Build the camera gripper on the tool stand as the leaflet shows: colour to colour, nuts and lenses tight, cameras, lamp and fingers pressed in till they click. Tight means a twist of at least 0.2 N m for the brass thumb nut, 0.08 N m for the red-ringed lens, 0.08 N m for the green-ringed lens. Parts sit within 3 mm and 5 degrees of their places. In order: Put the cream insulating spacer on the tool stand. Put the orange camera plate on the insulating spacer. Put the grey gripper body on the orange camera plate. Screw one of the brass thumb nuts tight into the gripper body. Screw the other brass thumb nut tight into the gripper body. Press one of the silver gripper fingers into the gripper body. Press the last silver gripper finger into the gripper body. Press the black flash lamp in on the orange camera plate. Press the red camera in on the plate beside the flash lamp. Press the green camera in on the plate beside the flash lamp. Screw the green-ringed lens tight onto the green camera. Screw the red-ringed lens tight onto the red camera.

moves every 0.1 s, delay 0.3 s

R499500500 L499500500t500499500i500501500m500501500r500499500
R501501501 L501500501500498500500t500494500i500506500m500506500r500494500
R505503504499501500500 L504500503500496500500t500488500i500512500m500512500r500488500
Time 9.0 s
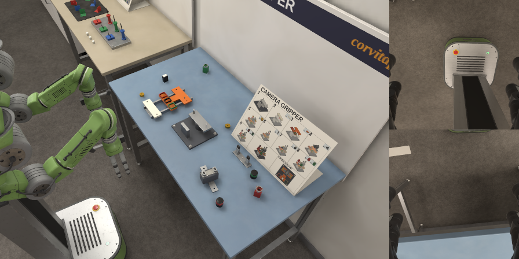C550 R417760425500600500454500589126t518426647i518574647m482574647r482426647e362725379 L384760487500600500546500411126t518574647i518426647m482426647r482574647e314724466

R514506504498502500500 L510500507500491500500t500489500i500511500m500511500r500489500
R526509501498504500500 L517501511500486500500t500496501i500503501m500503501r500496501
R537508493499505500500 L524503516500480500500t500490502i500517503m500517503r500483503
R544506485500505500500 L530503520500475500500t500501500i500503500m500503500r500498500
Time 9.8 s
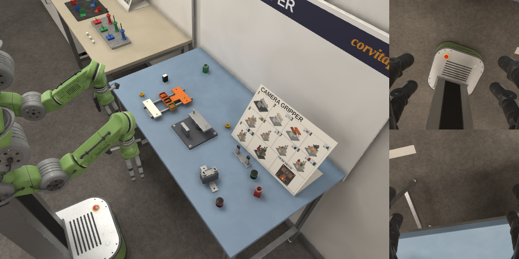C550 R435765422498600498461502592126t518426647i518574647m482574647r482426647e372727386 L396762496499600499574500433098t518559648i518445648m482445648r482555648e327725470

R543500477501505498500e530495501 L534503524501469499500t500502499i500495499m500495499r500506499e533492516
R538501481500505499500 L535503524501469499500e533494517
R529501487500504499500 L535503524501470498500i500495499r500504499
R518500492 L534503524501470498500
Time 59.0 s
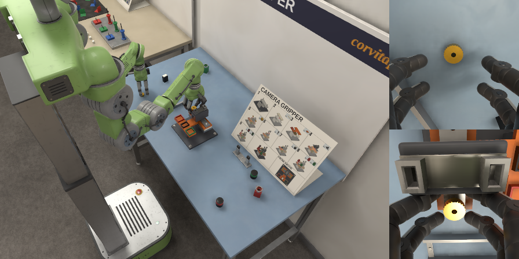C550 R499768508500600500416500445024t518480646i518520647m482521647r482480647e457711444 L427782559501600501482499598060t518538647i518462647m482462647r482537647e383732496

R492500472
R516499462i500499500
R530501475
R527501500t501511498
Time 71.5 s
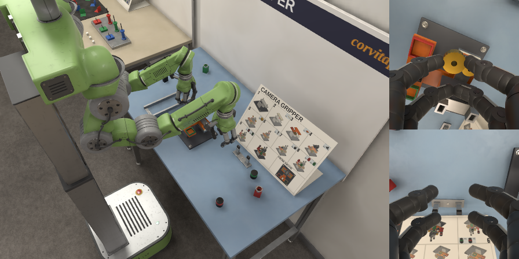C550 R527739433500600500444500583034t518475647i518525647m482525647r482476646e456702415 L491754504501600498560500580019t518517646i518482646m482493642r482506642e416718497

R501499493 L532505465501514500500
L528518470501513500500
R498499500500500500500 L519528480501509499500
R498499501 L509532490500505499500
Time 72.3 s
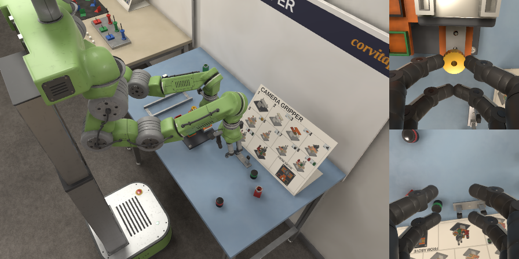C550 R531739423500600500455500589034t518475647i518525647m482525647r482476646e458701413 L515763481498600501584501554019t518517646i518482646m482493642r482506642e439710487

hold
hold
hold
hold
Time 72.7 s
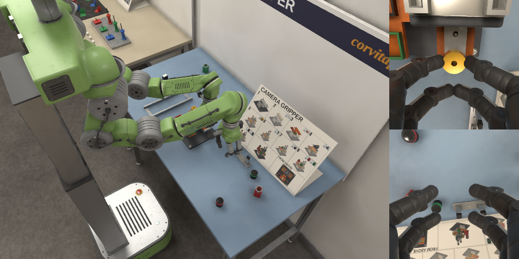C550 R531739423500600500454500589034t518475647i518525647m482525647r482476646e458701413 L515765481499600500584500554019t518517646i518482646m482493642r482506642e438711487

R498499502 L498500503
hold
L498499502
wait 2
L498500500500500499500
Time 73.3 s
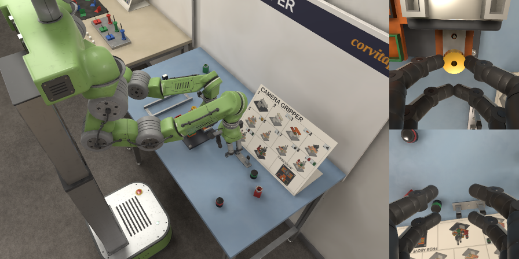C550 R531739424500600500454500589034t518475647i518525647m482525647r482476646e458701413 L515766481499600500584500554019t518517646i518482646m482493642r482506642e438711487

L498501500
L498503500
L498504500
L498504500
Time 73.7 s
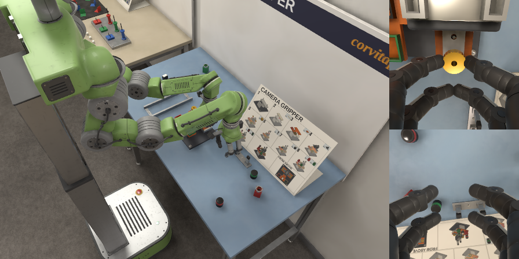C550 R531739424500600500454500589034t518475647i518525647m482525647r482476646e458701413 L515766482500600500584500554019t518517646i518482646m482493642r482506642e438712487

L499503500
L499502500
Le499496500
hold
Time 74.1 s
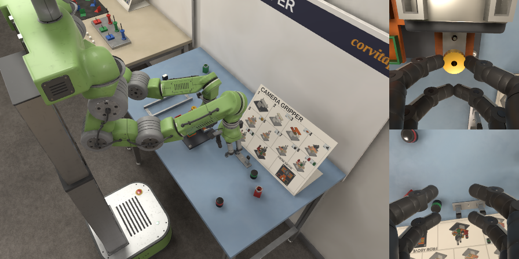C550 R531739424500600500454500589034t518475647i518525647m482525647r482476646e458701413 L514768482500600500584500554019t518517646i518482646m482493642r482506642e437712487

hold
hold
L498501500t500494498i500508497m500502499r500497499
Lt500501500i500501500m500501500r500499500
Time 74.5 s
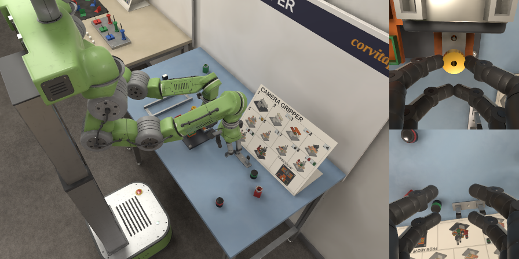C550 R530739424500600500454500589034t518475647i518525647m482525647r482476646e458701413 L514768482500600501584499554019t518517646i518482646m482493642r482506642e438712487

Li500499500m500499500r500501500
L497501498t500502500i500499500m500498500r500502500
L497501487i500499500m500498500r500502500
L499500478
L510499490i500501500
L518499510m500499500r500502500
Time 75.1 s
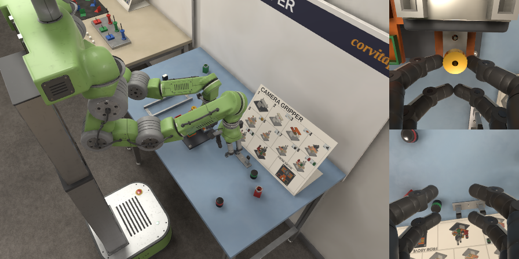C550 R531739424500600500455500589034t518475647i518525647m482525647r482476646e458701413 L514768479500600501584500554025t519522647i518480646m482492642r482508643e437712486

L504498530i500501500m500494502r500507502
L483499537m500492503r500509503
L469500523i500504499m500493503
L471499498i500511498
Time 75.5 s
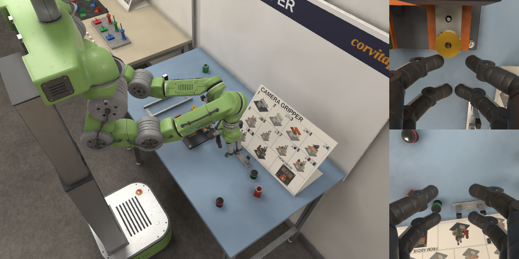C550 R531739423500600500455500589034t518475647i518525647m482525647r482476646e458701413 L519768480500600500584500554027t519520646i518477647m482490643r482511643e441709487

L491500473i500504500m500497501r500502501
L514500463i500501500
L528498477t499499500
L526500500t498490498i500499500
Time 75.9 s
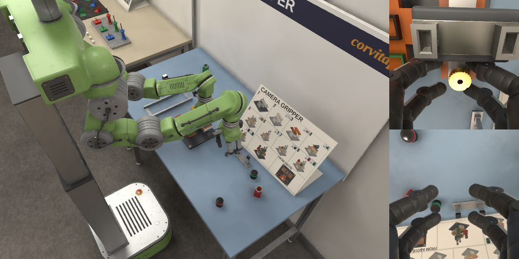C550 R530739424500600500454500589034t518475647i518525647m482525647r482476646e458701413 L509768484501600500584499554023t519520646i518480646m482483646r482520646e433715489

L506499526
L482499537499500499500t500499500m500499500r500501500
L468500524t500501500
L469499500i500511498
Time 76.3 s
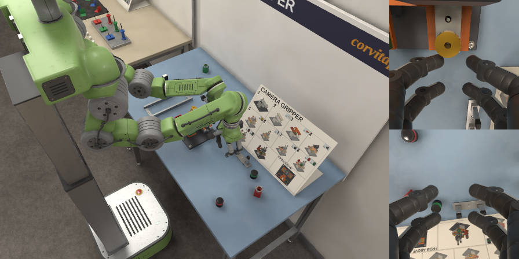C550 R531740423500600500455500589034t518475647i518525647m482525647r482476646e458701413 L519768480499600500584500554025t518519646i518478647m482482646r482519646e441708487

L491499475i500504499
L516500463
L529499477
L527500499t498491498
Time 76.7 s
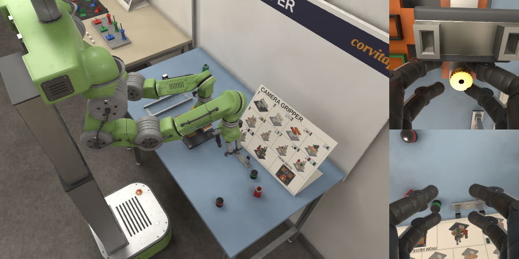C550 R530739425500600500454500589034t518475647i518525647m482525647r482476646e458701413 L509768484501600500584499554024t518520646i518480647m482481646r482523647e432715489

L506499525
R497498501 L481498536t500499500
L467499525
L469499501i500510498
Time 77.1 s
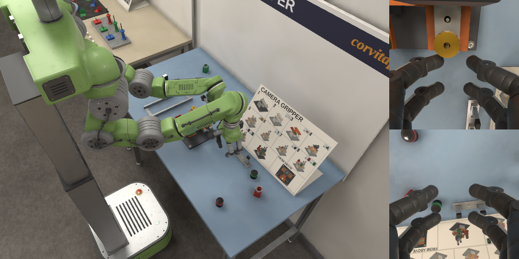C550 R531740423500600500455500589034t518475647i518525647m482525647r482476646e458701413 L519768480499600500584501554025t518520646i518479647m482481646r482520646e441708487

L491500475
L516501463i500501500r500499500
L530500477
L528500498t498491498
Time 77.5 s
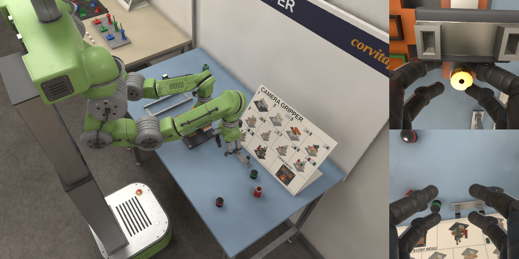C550 R530738425500600500454501589034t518475647i518525647m482525647r482476646e458701413 L509768483501600500584499555024t519520647i518480646m482481646r482522647e433715488

L507498525
L481498536t500499500
L466499524
L468499502i500511498
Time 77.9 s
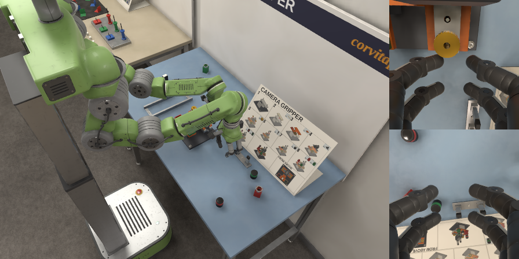C550 R531740423500600500455500589034t518475647i518525647m482525647r482476646e458701413 L519768480499600500584501554025t518520646i518479647m482481646r482520647e442708487

L491500476i500504499
L517501463
L530500477
L528500497i500499500
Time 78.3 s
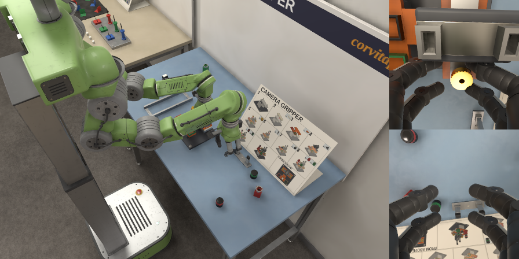C550 R530739425500600500454500589034t518475647i518525647m482525647r482476646e458701413 L509768484501600500584499554023t518519647i518480647m482481646r482524647e432715489

L506498524t499496499
L482497536t500499499
L467500525i500502500
L468499502t500501500i500511498
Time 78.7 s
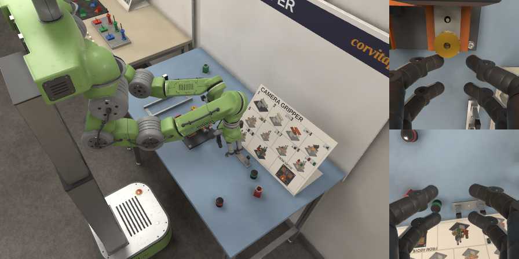C550 R531739423500600500455500589034t518475647i518525647m482525647r482476646e458701413 L520768479499600500584500554024t518520647i518480646m482481646r482520647e442708486

L491500475i500505499
L514500461i500501500
L517500468
Lt498490498
